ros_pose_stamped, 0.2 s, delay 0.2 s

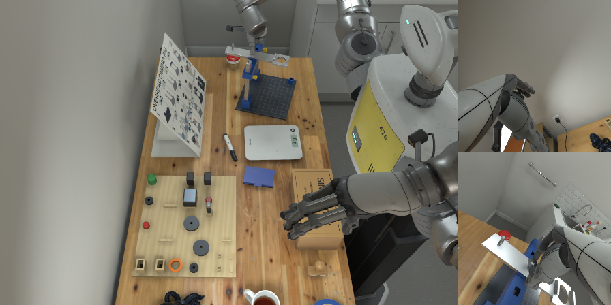R 285 -655 239, -2 1 -100, -38 -93 0, 6, tips 17 36 122, 18 67 124, 7 48 69, -11 46 61. L 385 287 659, 49 3 -87, -87 -1 -49, 104, tips 9 10 133, 25 -112 135, 6 -113 135, -11 -113 131. Base. Camera 571 541 1229, -9 -58 -81, -99 16 0
right_pose: {position: {x: 0.2846, y: -0.6551, z: 0.2392}, orientation: {x: -0.981, y: 0.191, z: 0.010, w: 0.002}}
right_gripper: {position: 0.0056}
right_thumb: {thumb_x: 0.0173, thumb_y: 0.0358, thumb_z: 0.1220}
right_index: {index_x: 0.0183, index_y: 0.0670, index_z: 0.1239}
right_middle: {middle_x: 0.0070, middle_y: 0.0482, middle_z: 0.0690}
right_ring: {ring_x: -0.0107, ring_y: 0.0459, ring_z: 0.0611}
left_pose: {position: {x: 0.3848, y: 0.2869, z: 0.6587}, orientation: {x: -0.691, y: 0.677, z: -0.168, w: 0.189}}
left_gripper: {position: 0.1037}
left_thumb: {thumb_x: 0.0088, thumb_y: 0.0100, thumb_z: 0.1331}
left_index: {index_x: 0.0249, index_y: -0.1124, index_z: 0.1349}
left_middle: {middle_x: 0.0065, middle_y: -0.1126, middle_z: 0.1353}
left_ring: {ring_x: -0.0113, ring_y: -0.1132, ring_z: 0.1313}
base: {forward: 0.0000, left: 0.0000, turn_left: 0.000}

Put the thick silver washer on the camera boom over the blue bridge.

right_pose: {position: {x: 0.2827, y: -0.6544, z: 0.2374}, orientation: {x: -0.982, y: 0.191, z: 0.011, w: 0.002}}
right_gripper: {position: 0.0000}
right_thumb: {thumb_x: 0.0172, thumb_y: 0.0407, thumb_z: 0.1204}
right_index: {index_x: 0.0192, index_y: 0.0617, index_z: 0.1210}
right_middle: {middle_x: 0.0070, middle_y: 0.0482, middle_z: 0.0683}
right_ring: {ring_x: -0.0107, ring_y: 0.0467, ring_z: 0.0606}
left_pose: {position: {x: 0.3843, y: 0.2869, z: 0.6588}, orientation: {x: -0.691, y: 0.677, z: -0.169, w: 0.189}}
